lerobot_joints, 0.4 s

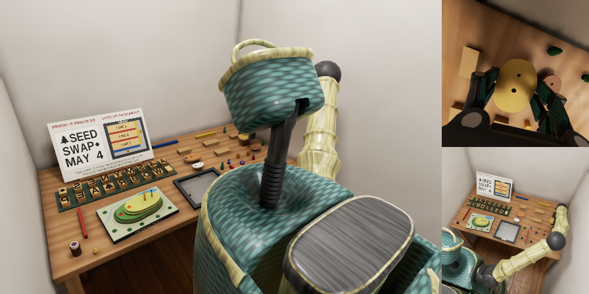R joints 141 43 5 83 -43 -60 -94, 764 -609 70, -1 0 -100, -100 -5 1, 71. Torso joints 515. Base. Camera -219 348 740, 69 -54 -49, -59 -80 5
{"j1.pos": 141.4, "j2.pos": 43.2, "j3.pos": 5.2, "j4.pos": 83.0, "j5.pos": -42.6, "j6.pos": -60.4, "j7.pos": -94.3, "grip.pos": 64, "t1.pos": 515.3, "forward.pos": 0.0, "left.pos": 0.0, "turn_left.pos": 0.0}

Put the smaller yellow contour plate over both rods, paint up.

{"j1.pos": 145.8, "j2.pos": 39.9, "j3.pos": 5.0, "j4.pos": 92.7, "j5.pos": -43.1, "j6.pos": -57.4, "j7.pos": -86.6, "grip.pos": 52, "t1.pos": 516.4, "forward.pos": -0.1, "left.pos": 0.0, "turn_left.pos": 0.0}
